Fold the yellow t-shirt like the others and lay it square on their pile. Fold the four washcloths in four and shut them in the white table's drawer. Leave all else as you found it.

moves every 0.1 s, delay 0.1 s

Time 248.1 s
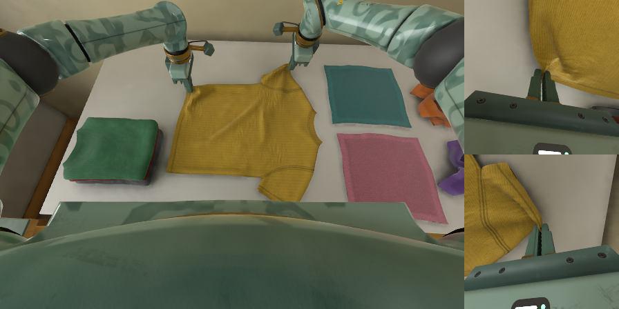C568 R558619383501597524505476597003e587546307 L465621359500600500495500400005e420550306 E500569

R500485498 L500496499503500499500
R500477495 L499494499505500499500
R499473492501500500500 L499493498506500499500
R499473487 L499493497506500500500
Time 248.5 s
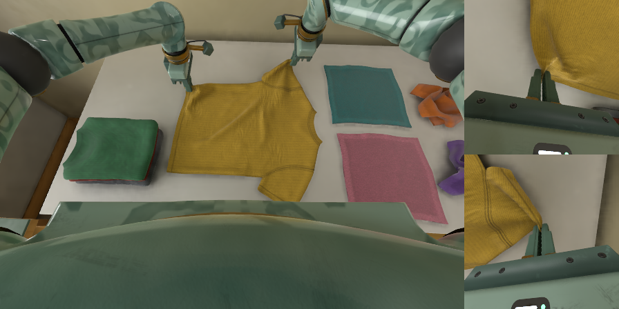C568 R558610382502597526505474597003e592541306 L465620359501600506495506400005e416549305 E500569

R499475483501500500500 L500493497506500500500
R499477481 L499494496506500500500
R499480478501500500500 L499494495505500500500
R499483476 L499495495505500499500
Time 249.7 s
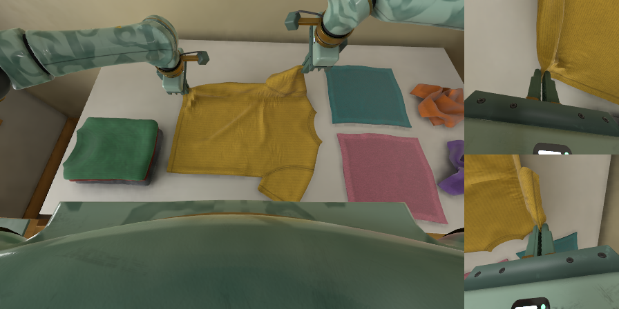C568 R556594350502595530505470595003e614529294 L463616353502596530496530405005e403548300 E500569

R499504470 L498500494505500500500
R499506471500500500500 L498501493505500500500
R498507471501500500500 L499501494506500500500
R498509472 L499502494506500500500e494500496
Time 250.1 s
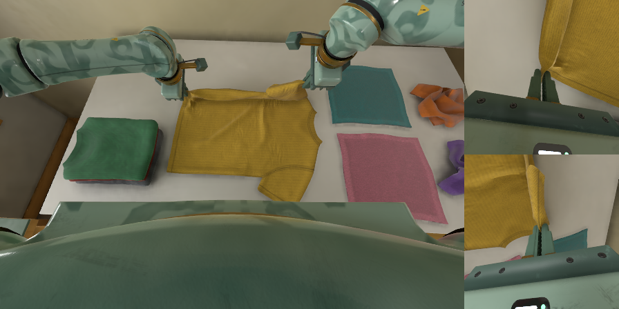C568 R555596338502595531505469595003e618530290 L463616350502593537495537407005e400549297 E500569

R499512473 L499502494505500500500
R499514474501500500500 L499503495505500499500
R499516475 L499504495505500499500
R499518477 L499504495506500500500
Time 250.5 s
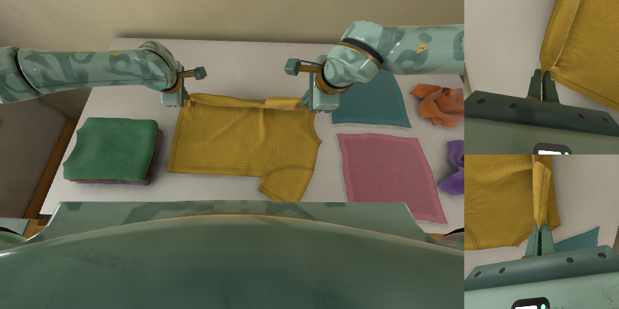C568 R555602327502595532505468594003e621533287 L462618348503590543496543410005e398550296 E500569

R499520479 L499504496506500500500
R499522482501500500500 L499504496506500500500
R499524484 L499505496506500499500
R499526487501499500500 L500506497506500499500
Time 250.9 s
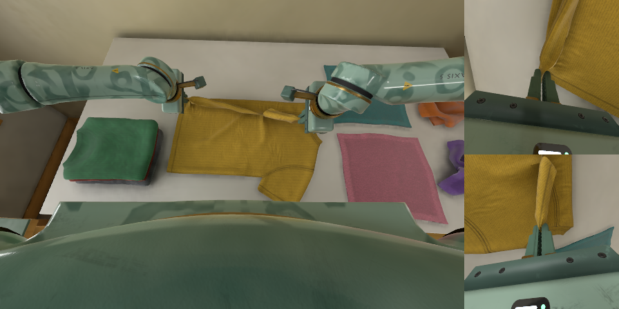C568 R555612319502594533505467594003e621539287 L462620346503586551496551414005e396553293 E500569

R499526491501499500500 L500506498506500500500
R500521495501500500500 L500505499505500500500
R500514497 L500503499504500500500
R500507499
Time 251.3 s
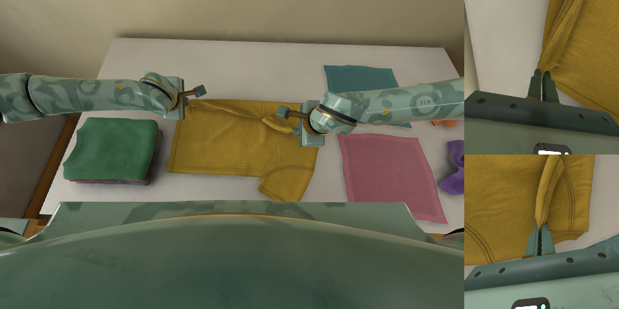C568 R554621317502594534504466594003e620544287 L462622346503582557496557418005e396556292 E500569

hold
hold
hold
R500500498499500500500 L499500499497500500500
R500500497496500500500 L499500498493500500500
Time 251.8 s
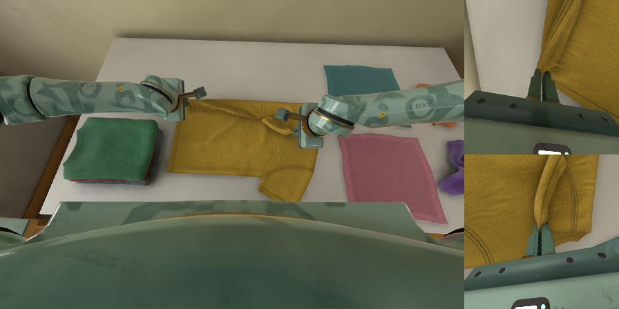C568 R554622317502594534504466594003e620545287 L462622345503582557496557418005e396556292 E500569

R500500496493500500500 L500500497489500500500
R500499496491500501500 L500500496487500501500
R500499496491500501500 L500500496486500501500
R500499495491500500500 L500500496486500501500
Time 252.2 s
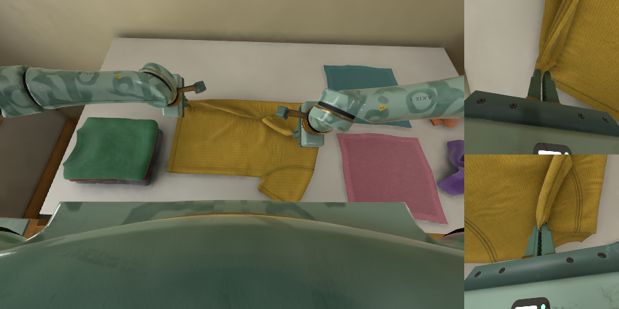C568 R554622315501597524505476597003e620544287 L462622344502590543495543410005e398553295 E500569

R500499495491500500500 L500499496486500501500
R499499495490500501500 L500499495485500501500
R499499495490500501500 L500499495485500501500
R500499495491500500500 L499499496486500501500
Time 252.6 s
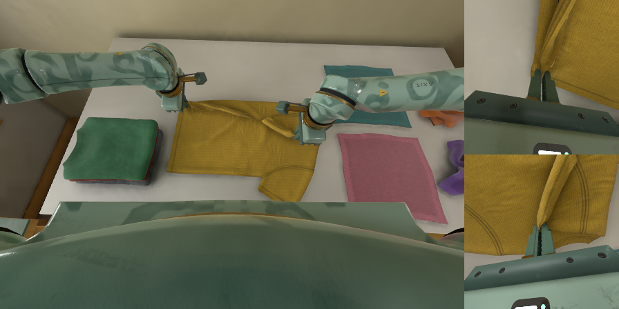C568 R554622313500600510505490599003e619543288 L462622343501597523496523403005e401549298 E500569

R500499496493500500500 L499499497489500500500
R500499497495500501500 L500499497492500500500
R500499498
hold
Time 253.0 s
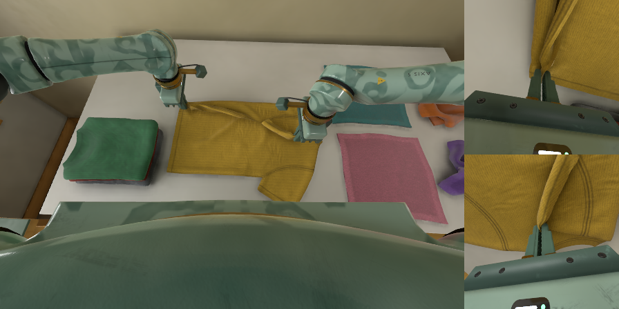C568 R554622312500600501505499600003e619543288 L462622342501600509495509400005e404549300 E500569

hold
hold
hold
R500502498500500499531 L499502498496500501535
R499504496 L499504495493500501500
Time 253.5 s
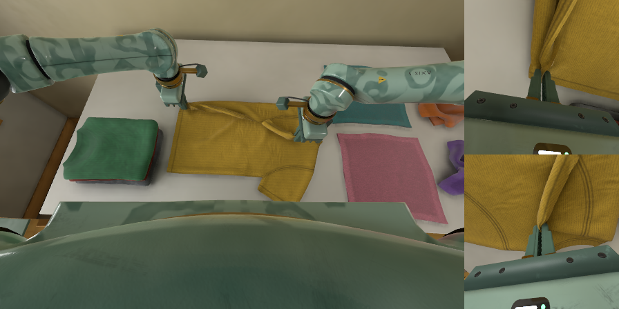C568 R554622311500600501505499600006e619543289 L462622342501600508495508400005e404549300 E500569

R499505491 L499504489493500500500
R499504484499500500500 L499504483496501500500
R499502479 L499502478
R499501477 L499500477
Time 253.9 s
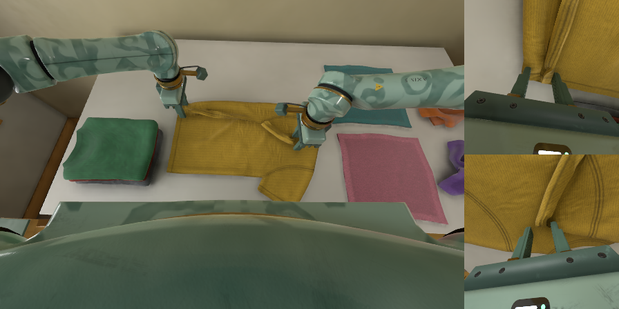C568 R554624307500600500505500600034e619544288 L461624336500600500495500400040e403549299 E500569

R499500476 L499499476
R499498477 L498498477
R499494479 L498493479
R499489481e503492499 L498488482
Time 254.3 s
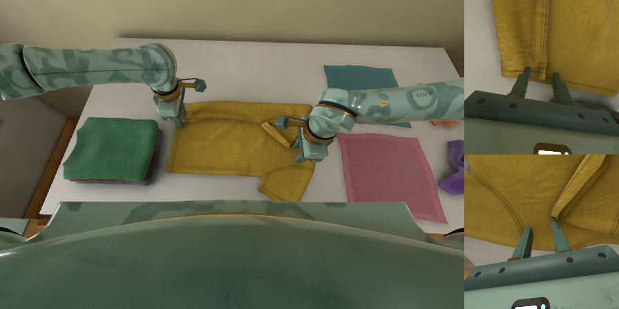C568 R553623297500600500505500600034e621545286 L461624326500600500495500400040e398548296 E500569

R499484484e503490499 L499483485
R499481487500500500500 L499481487
R499479489 L500479489
R499479490 L500478490
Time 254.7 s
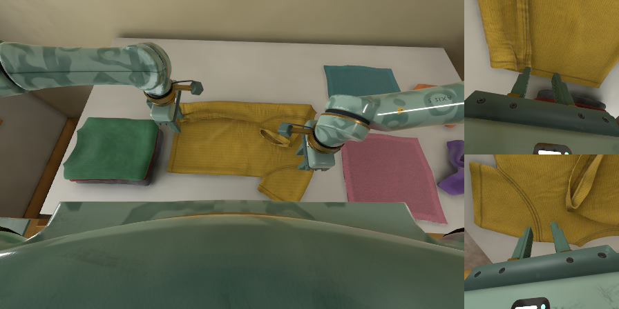C568 R553617291500600500505500600034e622541285 L460617320500600500495500400040e396544295 E500569

R500482494 L499478492
R500490497 L499479493
L500487496
hold
